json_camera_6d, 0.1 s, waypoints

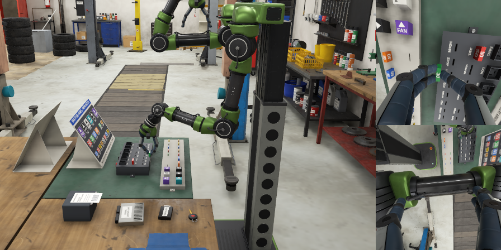R 46 -545 1973, -1 94 34, -100 0 -3, 126, tips 0 -75 146, 12 74 147, -12 74 147. L -199 138 1897, 4 94 34, -100 4 -1, 3, tips 0 10 145, 12 -10 146, -12 -10 146. Base. Camera 1647, 2 -94 -33
{"right": {"position": [0.046, -0.545, 1.973], "rotation": [0.025, 0.335, -0.942, -1.000, -0.004, -0.028], "gripper": 0.126, "thumb": [0.000, -0.075, 0.146], "index": [0.012, 0.074, 0.147], "middle": [-0.012, 0.074, 0.147]}, "left": {"position": [-0.199, 0.138, 1.897], "rotation": [0.021, 0.335, -0.942, -0.999, 0.042, -0.008], "gripper": 0.003, "thumb": [0.000, 0.010, 0.145], "index": [0.012, -0.010, 0.146], "middle": [-0.012, -0.010, 0.146]}, "base": [0.000, 0.000, 0.000]}

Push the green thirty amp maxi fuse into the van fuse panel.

{"right": {"position": [0.047, -0.545, 1.972], "rotation": [0.025, 0.336, -0.942, -1.000, -0.005, -0.028], "gripper": 0.126, "thumb": [0.000, -0.075, 0.146], "index": [0.012, 0.074, 0.147], "middle": [-0.012, 0.074, 0.147]}, "left": {"position": [-0.259, 0.127, 1.893], "rotation": [0.030, 0.334, -0.942, -0.999, 0.045, -0.015], "gripper": 0.000, "thumb": [0.000, -0.009, 0.135], "index": [0.012, 0.005, 0.139], "middle": [-0.012, 0.007, 0.139]}, "base": [0.001, 0.000, -0.001]}
